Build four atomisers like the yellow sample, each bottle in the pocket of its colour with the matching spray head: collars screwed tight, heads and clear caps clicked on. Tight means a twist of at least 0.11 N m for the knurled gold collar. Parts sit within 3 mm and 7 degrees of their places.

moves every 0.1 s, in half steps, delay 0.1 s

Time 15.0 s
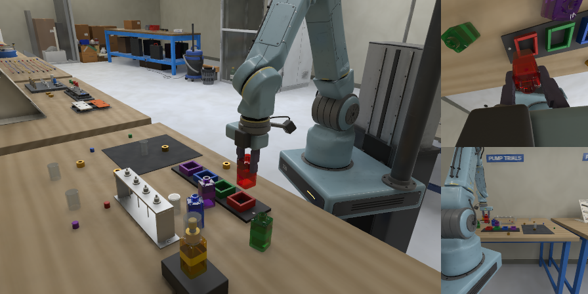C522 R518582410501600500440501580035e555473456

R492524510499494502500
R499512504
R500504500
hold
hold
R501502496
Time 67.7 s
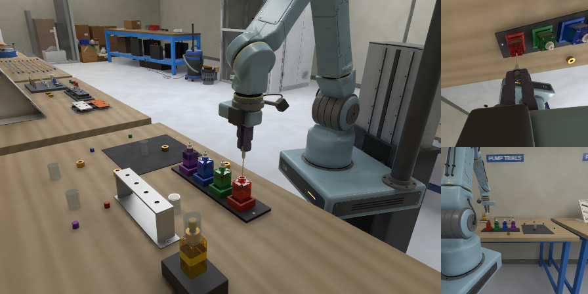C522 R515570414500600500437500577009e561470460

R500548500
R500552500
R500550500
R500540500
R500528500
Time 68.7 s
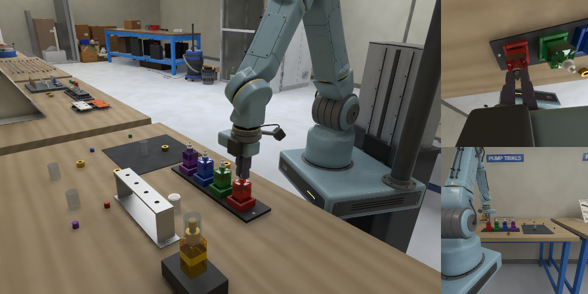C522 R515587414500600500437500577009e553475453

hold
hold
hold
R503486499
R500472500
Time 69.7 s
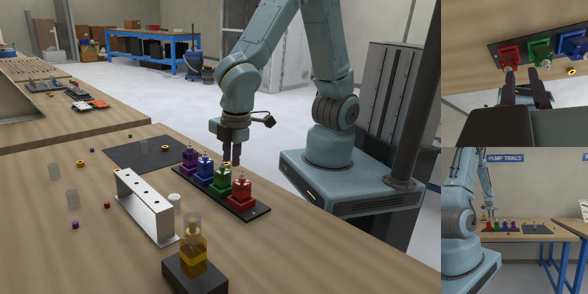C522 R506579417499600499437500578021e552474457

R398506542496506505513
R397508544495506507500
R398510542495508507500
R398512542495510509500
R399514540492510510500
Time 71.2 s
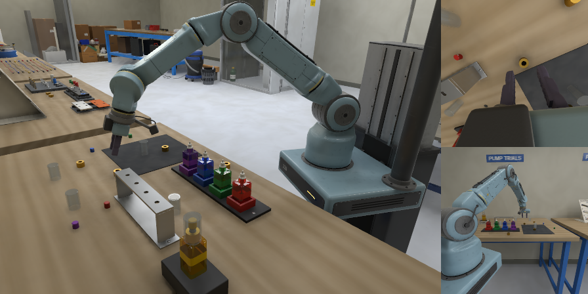C522 R422591451471595487460500592034e509505472

R404528538497506509500
R411530536497506508500
R423530530498506506500
R436530524498504506500
R459524515499504504500
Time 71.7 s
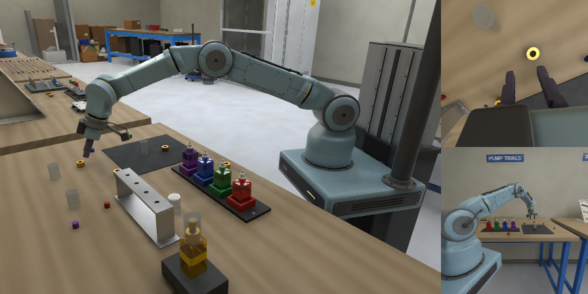C522 R398598462464592487466500594034e495530477

R478518507
R491510501
R497504501499500502500
R500500500
hold
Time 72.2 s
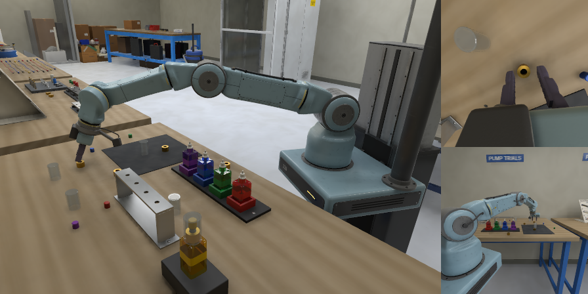C522 R392602464462592487467500594034e491541477

hold
hold
R500510500
R499522502
R499524502
R499518502
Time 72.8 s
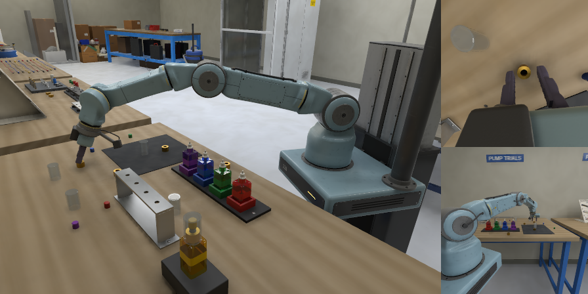C522 R392605464462591487467500594034e491542477

R499512502
R499510502
R500506500
hold
hold
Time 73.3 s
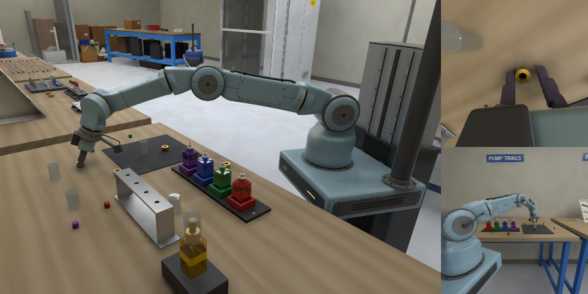C522 R392608465462591487467500594034e491543478

R500500500500500500481
hold
hold
hold
hold
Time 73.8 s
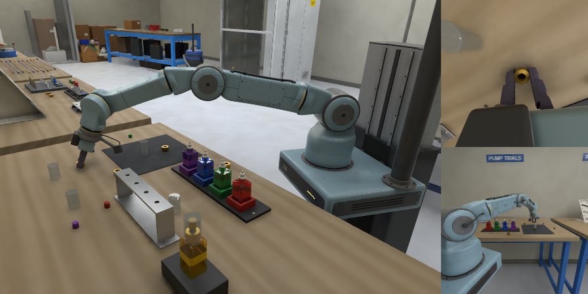C522 R392608465462591486467500594022e491543478

hold
hold
R500500500500500500490
hold
hold
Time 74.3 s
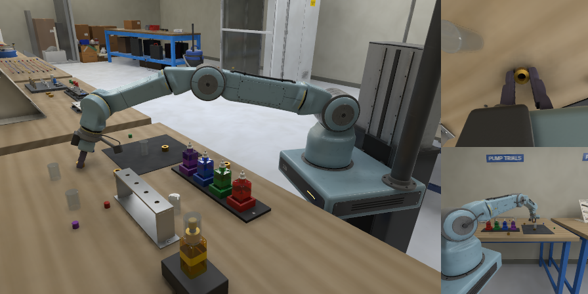C522 R392608465462591486467500594022e491543478

hold
hold
R503486499
R509472499500498500500
R528462499500492500500
R547462498500486500500
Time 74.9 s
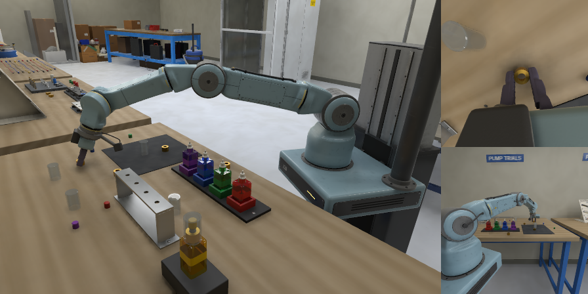C522 R392605465462591486467500594022e491540478

R565460496500476500500
R583458494500462500500
R598456493501446498500
R605458491499430497500
R603462492499418497500
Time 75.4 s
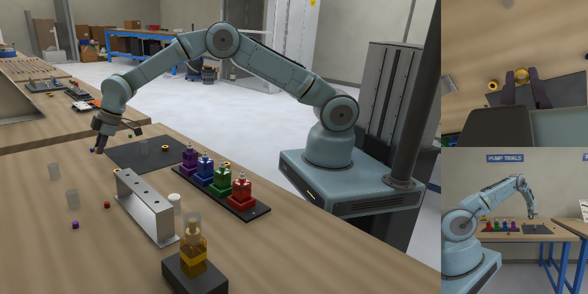C522 R412594463467591476440499580022e502513487

R602466494499410497500
R602468494498402499500
R604470495498396499500
R605470497499394497500
R609470499501396498500
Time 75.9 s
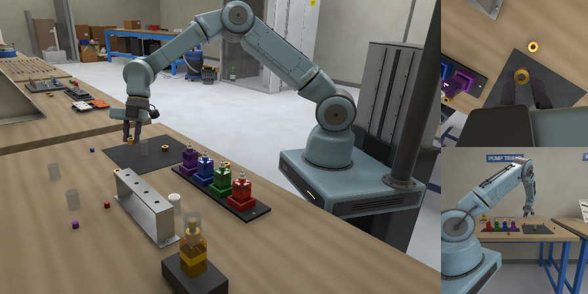C522 R440585461497591459400499507022e512503505

R608474500501402498500
R607478502499412497500
R601482502499424497500
R587490501501440498500
R568498501501454498500
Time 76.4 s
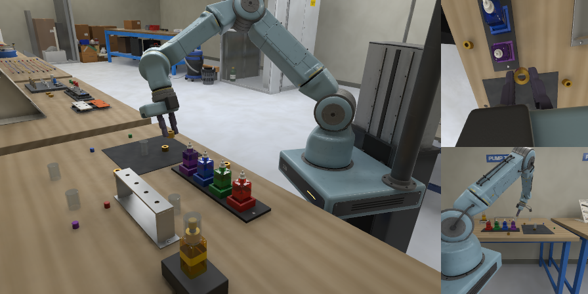C522 R469578461528591471430499428022e520495509

R542506502501470498500
R518510502501484498500
R506508500501492498500
R503502499
hold
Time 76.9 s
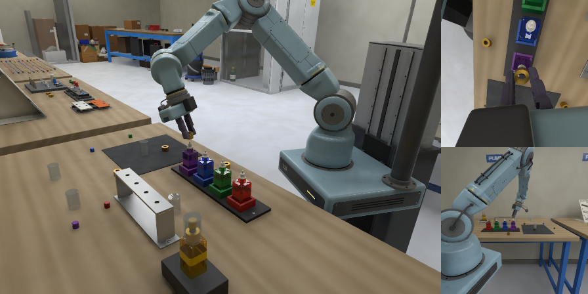C522 R480579461536591480451500413022e522493509

R500500500
hold
hold
R500510500
R501520498
R501528498
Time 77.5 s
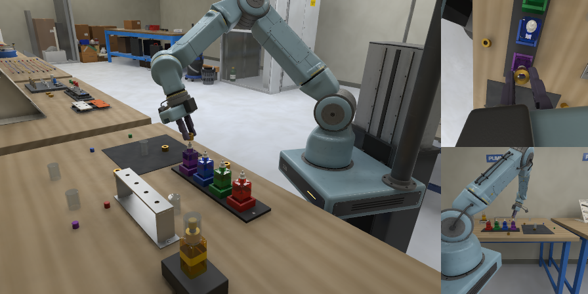C522 R480581461536591480451500413022e522493509

R502528501
R500522500
R500516500
R500512500
R500510500
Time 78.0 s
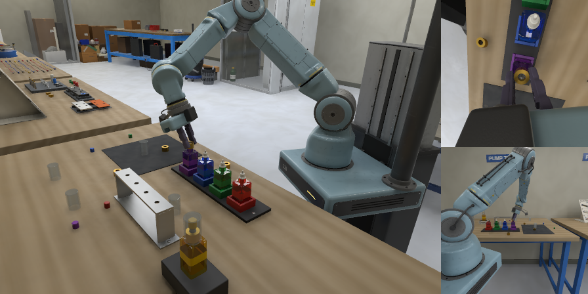C522 R480587461536591480451500413022e519496510

R500508500
hold
R500504500
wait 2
R500504500500500500510
R500504500500500500509
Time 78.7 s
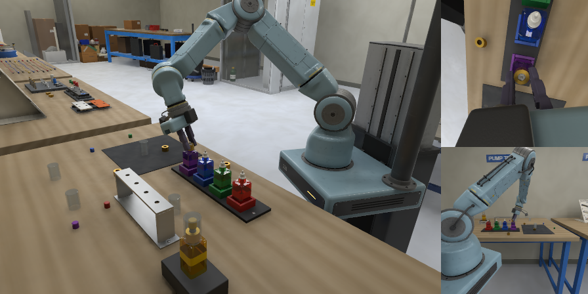C522 R480588461536591480451500413022e518497510

hold
hold
R499498502502500505500
R500496506507500515500
R502494507513498524500
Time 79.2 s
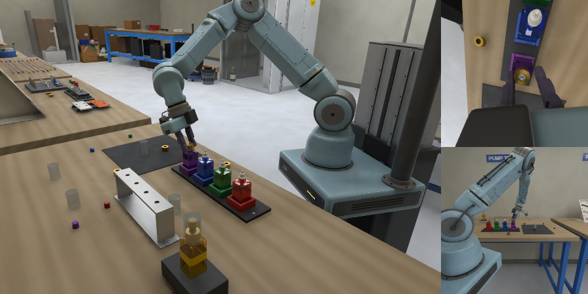C522 R480588461533593481451500413031e519496510

R501496504515500524500
R499500502513500524500
R499502502513500524500
R498500499513500524500
R497500497512500526500
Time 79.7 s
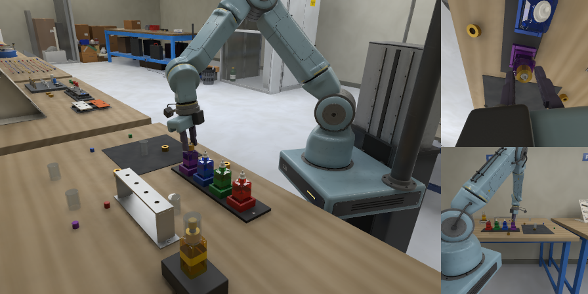C522 R480588462511599494451500413031e526488504

R497500497510500520500
hold
R500500500
hold
R500500500500500500484
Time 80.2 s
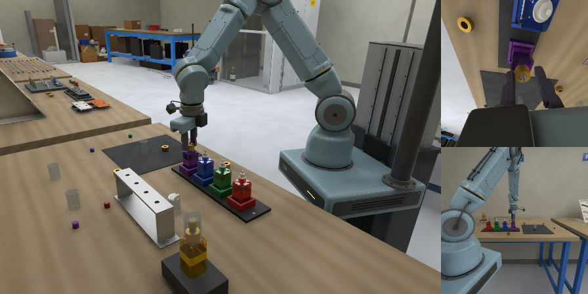C522 R480588462500600499451499413031e530483498

hold
R500500500
hold
hold
hold
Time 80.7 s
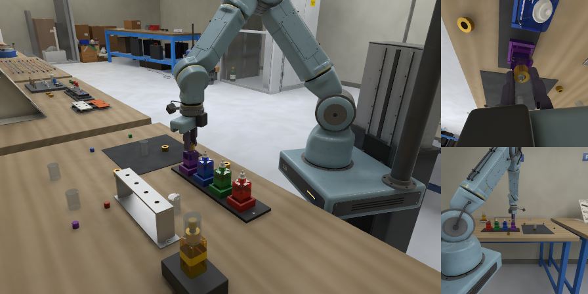C522 R480588462500600499451499413022e530483498

R500500500500500500490
hold
hold
hold
hold
R503502497500540500500
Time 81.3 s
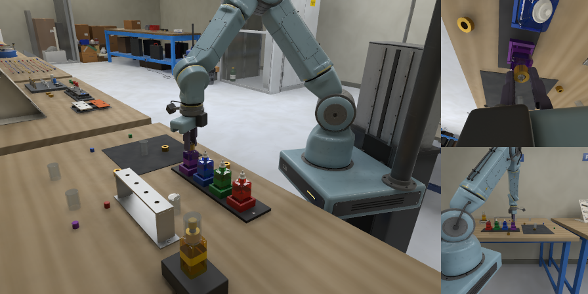C522 R480588462500600499451499413022e530483498

R505504493500580500500
R505504491502600501500
R506504489500608500500
R504504489499610502500
R502504488502614501500
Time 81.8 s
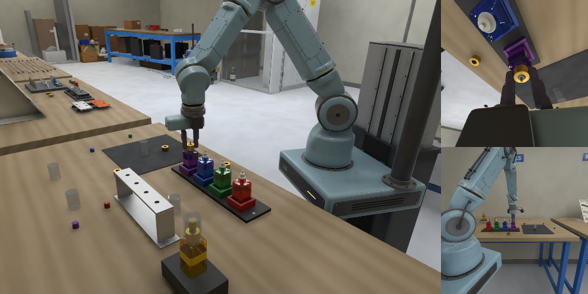C522 R481588460500600499403500475022e532481491

R500504487500616500500
R498504489500616500500
R495504490500618500500
R493504491502618501500
R489504494502618501500
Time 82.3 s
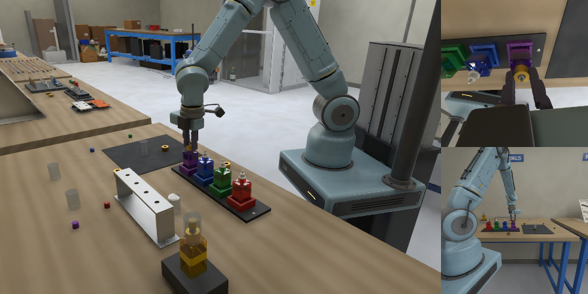C522 R480588457500600499434500575022e534479480

R489504496500618500500
R488504498500618500500
R489504500500618500500
R490504505503618499500
R489504507501618498500
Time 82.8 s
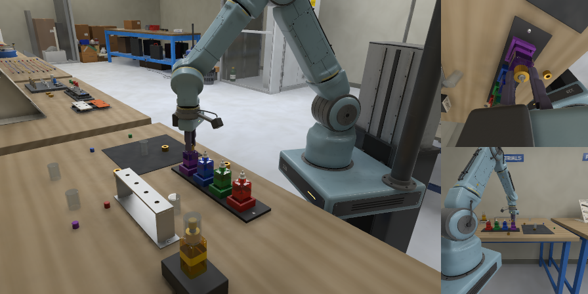C522 R478588456499600499538501593022e535480470

R491502507500618500500
R494504511502618501500
R498504512503618499500
R500504513501618498500
R502504511500618500500
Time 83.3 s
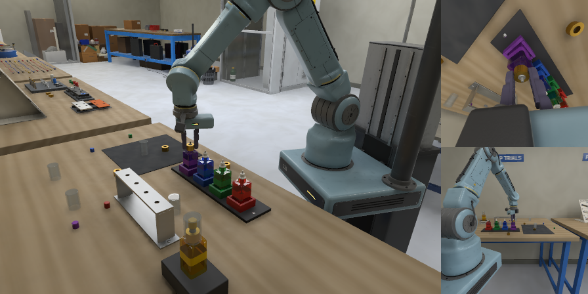C522 R476588459500600500600500506022e536482460

R504504512501616498500e505508468
R507502511501600498500e503508473
R506502506500576500510
R505502504500544500509
hold
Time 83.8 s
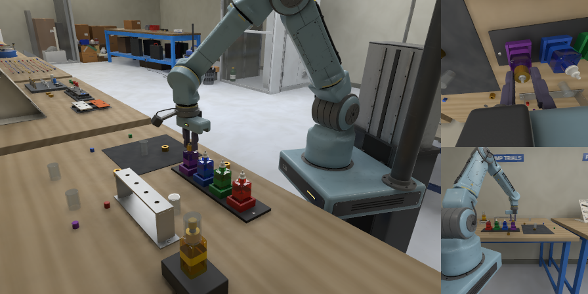C522 R477588461499600499568500426029e538483452

hold
hold
R496500499500468500500
R491500497500428500500
R489500494500402500500
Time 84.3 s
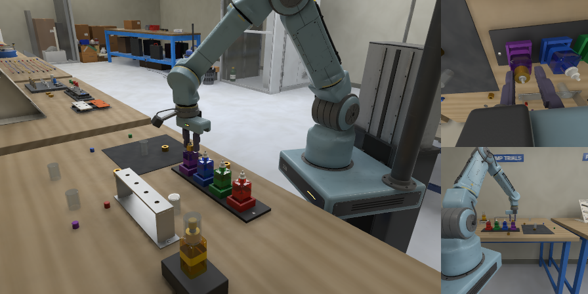C522 R476589461500600499578500437031e537483452

R493500489500390500500
R497500486500382500500
R501500485500382500500
R505500485500384500500
R507498487500384500500
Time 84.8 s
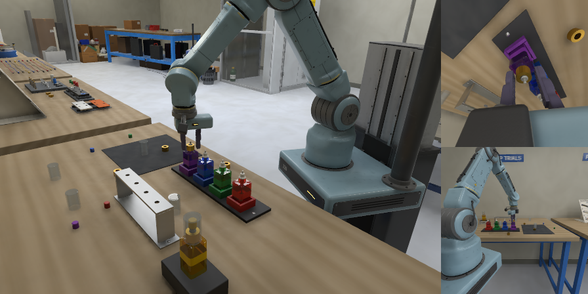C522 R475589458500600500593500538031e535482461

R508498490500384500500
R512500491501382498500
R515502495501382498500
R516500497498382499500
R515500501498384499500
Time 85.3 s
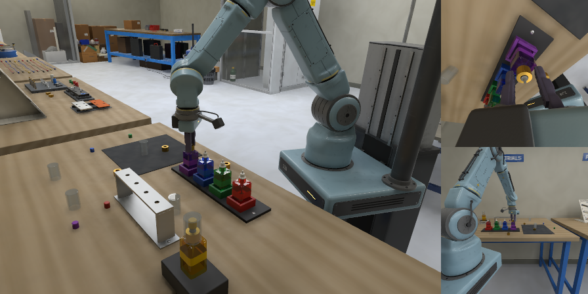C522 R478589455500600500507500600031e534480470

R513500505500382500500
R513500507500384500500
R511500510500384500500
R508500513500384500500
R505500515500388500500
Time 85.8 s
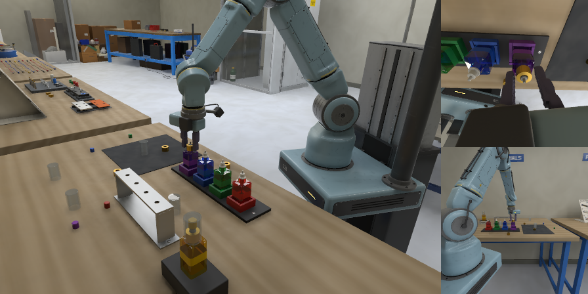C522 R482588457500600500413500550031e534479480

R503500514500390500500e491506548
R500500513500388500500e489510549
R495500513499388497500e489510543
R493500513499388497500e488512540
R490500509500400500500e487514536
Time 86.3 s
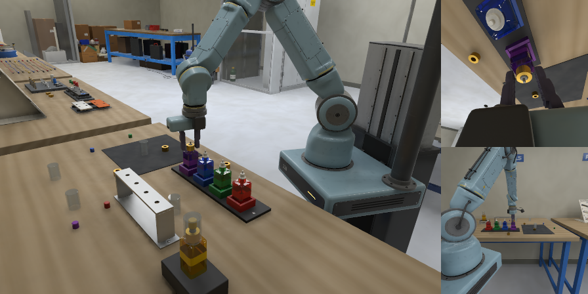C522 R482588461500600500415500448031e532481492

R490500503500422500500
R492500499500448500484
R496502501500478500500
hold
hold
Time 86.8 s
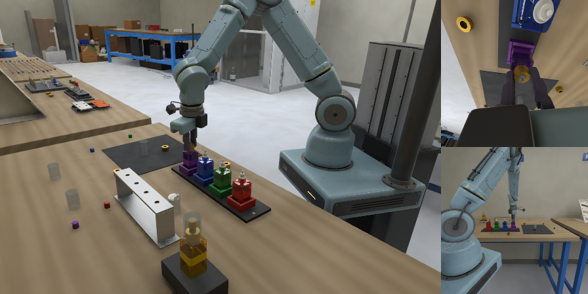C522 R480588461500600500452500412023e529484498

hold
hold
R500500500500500500490
hold
hold
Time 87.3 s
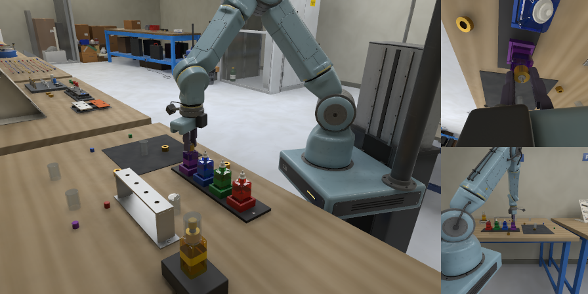C522 R480588461500600500452500413022e529484498

hold
hold
R503502497500540500500
R506502494500582500500
R507502492500602500500
R505502491500608500500
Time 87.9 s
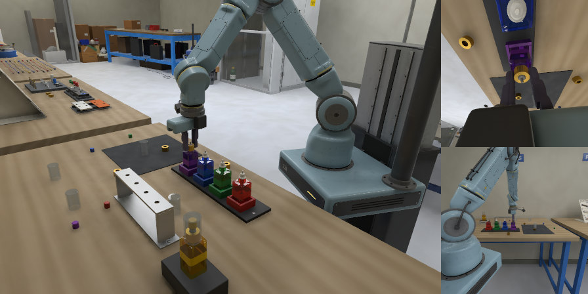C522 R481588461500600500422500438022e530483495

R504502489500612500500
R502502488500612500500
R500502489500614500500
R498502489500616500500
R495502490500618500500
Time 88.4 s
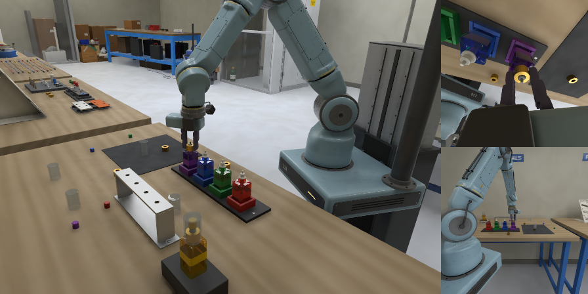C522 R481589458500600500408500539022e533480485

R493502491500618500500
R489502494500616500500
R489502496500616500500
R488502498502618501500
R489502500502618501500
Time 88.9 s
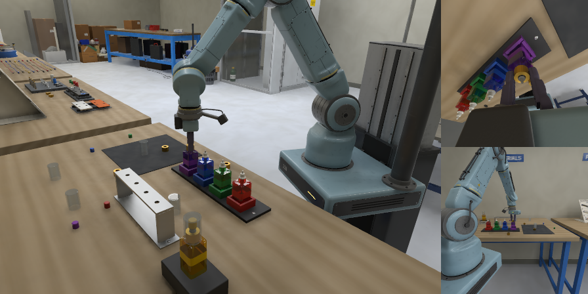C522 R479589456500600499494501600022e534480474

R490502505500618500500
R491502507500618500500
R493502508501618498500
R494502511503618499500
R496502511503618499500
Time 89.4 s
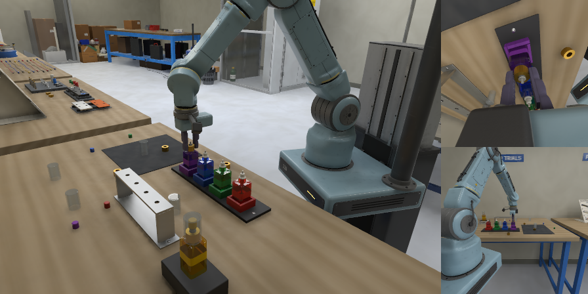C522 R476589457500600499588501548022e535481464

R500502513502616501500
R502502511500616500500
R504502512501616498500
R506502508501598498500e506506472
R506502506502574501510
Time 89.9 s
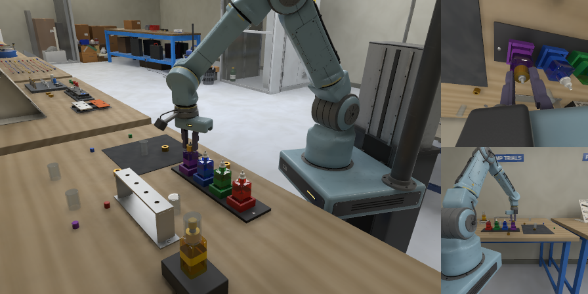C522 R476589460500600499583500444022e537483454

R505502504500542500509
hold
R500500500
hold
R494500498500468500500
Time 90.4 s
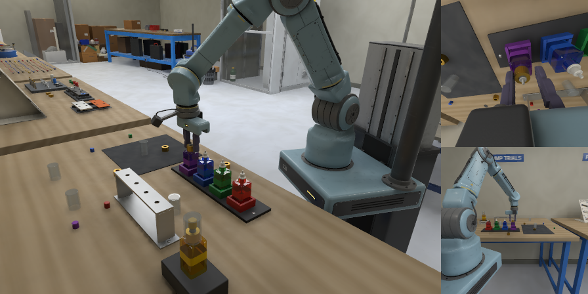C522 R477589461500600500566500424031e537484451

R491500497500428500500
R489500494500402500500
R493498489500390500500
R497498486500384500500
R501500485500382500500
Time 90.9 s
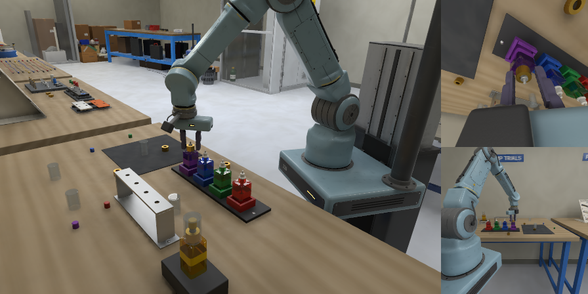C522 R475589459500600500600500493031e536483457

R505500487500382500500
R507500487498382499500
R510500489499382497500
R512500491500384500500
R515500495500382500500
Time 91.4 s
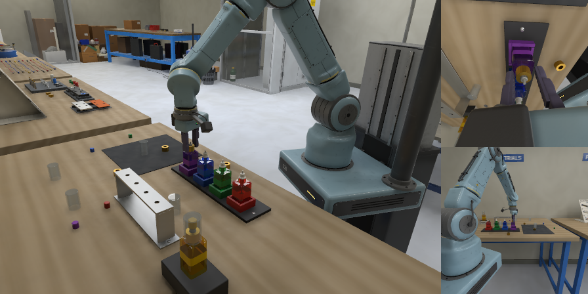C522 R477589456500600500549500587031e534481467

R515500499500384500500
R515500501500382500500
R514500503500384500500
R513500507500384500500
R511500510500382500500
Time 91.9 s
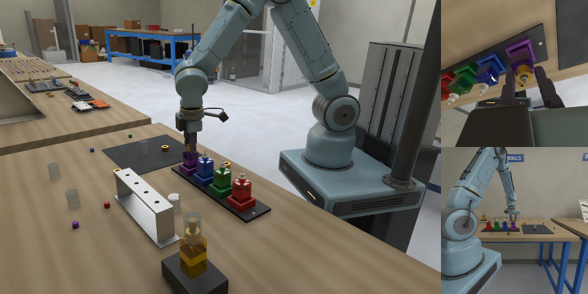C522 R481589456500600500444500583031e534480476

R508500513500384500500
R505500515500386500500
R502500513501388498500e491506548
R499500515501390498500
R495500515498388499500
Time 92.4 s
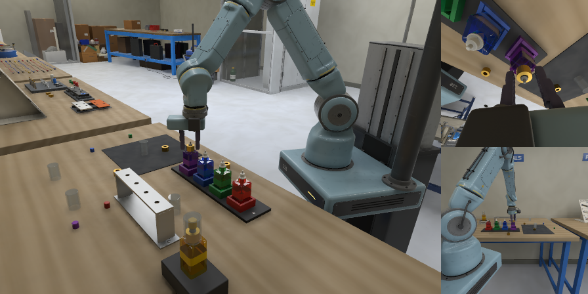C522 R482589459500600500401500488031e533480487

R493500513498388499500
R491500507500400500500
R490500503500422500500
R492500499500448500484
hold
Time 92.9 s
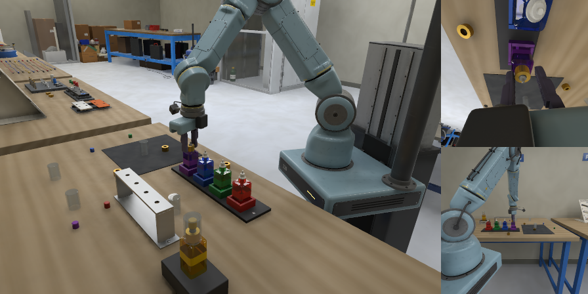C522 R480589462500600500447500415031e530483497

hold
R500500500500500500500
hold
hold
R502500501500500500490
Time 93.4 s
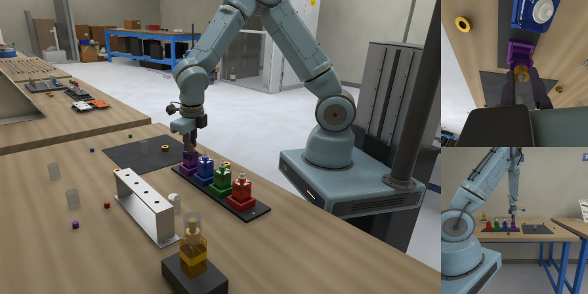C522 R480589461500600500452500413022e529484498

hold
hold
hold
hold
R503502497501540498500
R506502494501580498500
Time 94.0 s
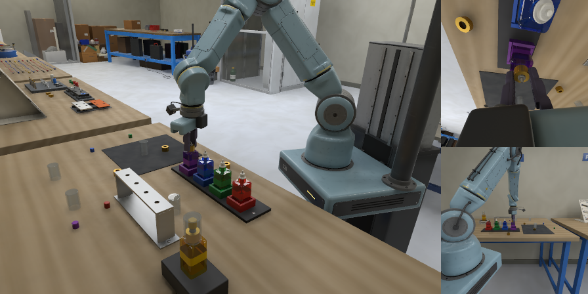C522 R480589461499600500451499413022e529484498

R507502492500600500500
R505502491500608500500
R504502489500612500500
R502502488500612500500
R498502489500614500500
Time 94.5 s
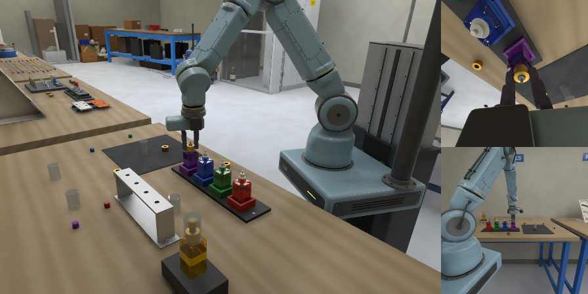C522 R481589459500600500401500486022e532481489

R496502488500616500500
R493502489500616500500
R493502491500618500500
R490502492500618500500
R489502496500616500500
